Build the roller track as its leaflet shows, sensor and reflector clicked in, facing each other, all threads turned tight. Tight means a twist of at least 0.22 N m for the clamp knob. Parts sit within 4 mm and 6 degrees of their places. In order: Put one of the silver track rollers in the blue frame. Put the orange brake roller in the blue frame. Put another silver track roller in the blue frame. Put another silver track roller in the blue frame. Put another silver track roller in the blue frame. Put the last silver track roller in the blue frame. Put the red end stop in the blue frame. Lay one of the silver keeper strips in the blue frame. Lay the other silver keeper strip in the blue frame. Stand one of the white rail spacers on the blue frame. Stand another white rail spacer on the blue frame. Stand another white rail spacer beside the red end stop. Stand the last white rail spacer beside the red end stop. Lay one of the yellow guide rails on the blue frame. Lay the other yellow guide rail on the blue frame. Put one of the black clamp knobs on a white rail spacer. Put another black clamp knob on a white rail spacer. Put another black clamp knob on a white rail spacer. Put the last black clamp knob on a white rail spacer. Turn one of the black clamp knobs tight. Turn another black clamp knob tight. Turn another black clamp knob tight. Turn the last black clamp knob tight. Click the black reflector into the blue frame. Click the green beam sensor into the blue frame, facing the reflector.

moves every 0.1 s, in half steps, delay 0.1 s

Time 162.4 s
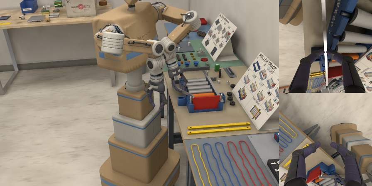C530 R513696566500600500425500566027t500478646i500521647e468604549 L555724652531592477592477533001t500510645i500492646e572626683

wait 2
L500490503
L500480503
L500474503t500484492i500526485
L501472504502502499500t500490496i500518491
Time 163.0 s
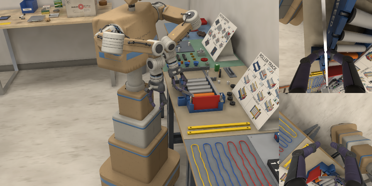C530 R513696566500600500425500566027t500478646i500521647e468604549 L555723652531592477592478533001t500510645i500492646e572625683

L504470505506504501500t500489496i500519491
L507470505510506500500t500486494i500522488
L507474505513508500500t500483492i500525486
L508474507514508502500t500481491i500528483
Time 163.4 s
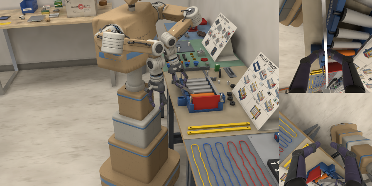C530 R513696566500600500425500566027t500478646i500521647e468604549 L556717652530593480593476529002t500511646i500492647e573620684

L508474507514508502500t500479489i500531480
L508476507516510500500t500478488i500534478
L508476507517510502500e498472504
L508476507515510503500e495466504
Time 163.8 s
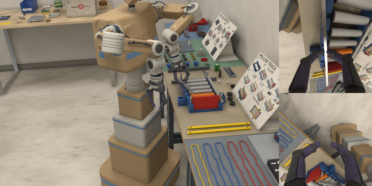C530 R513696566500600500425500566027t500478646i500521647e468604549 L558712654528595489595474520001t500510646i500492646e573615685

L508476507514510502500e494470502
L508476507514510502500e490468500
L505478506513508503500
L504482505510506502500
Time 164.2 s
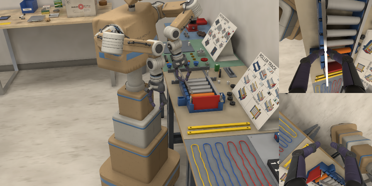C530 R513696566500600500425500566027t500478646i500521647e468604549 L560707655526596497596474510001t500510646i500492646e572607685

L501490504
L499496506501500502500
L500496503
hold
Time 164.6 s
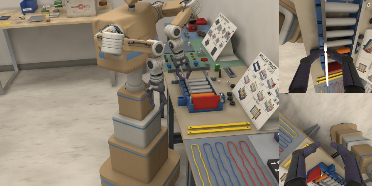C530 R513696566500600500425500566027t500478646i500521647e468604549 L561705655525597501597475506001t500510646i500492646e571606686

hold
hold
hold
hold
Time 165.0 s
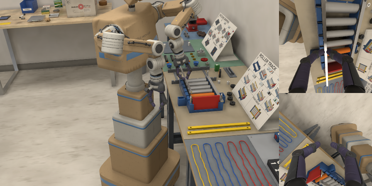C530 R513696566500600500425500566027t500478646i500521647e468604549 L561705655524597501597476506001t500510646i500492646e571606686

hold
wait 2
L512500511501500494500
L528502521501500489500
L544502532502500483500
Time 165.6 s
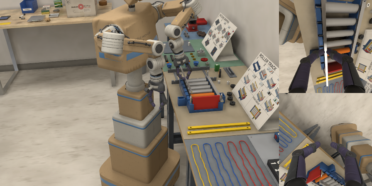C530 R513696566500600500425500566027t500478646i500521647e468604549 L562706656526597501596474506001t500510646i500492646e572606686

L554502539501500479500i500534477
L559504542500500477500
L560506539501500476500
L560508539501500476500
